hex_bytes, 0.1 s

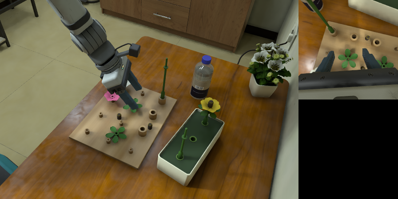R -17 558 552, 52 86 -5, -11 0 -99, 68. Camera 631, 3 72 69, 100 -4 0

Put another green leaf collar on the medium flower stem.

7EB7F8819800800800613
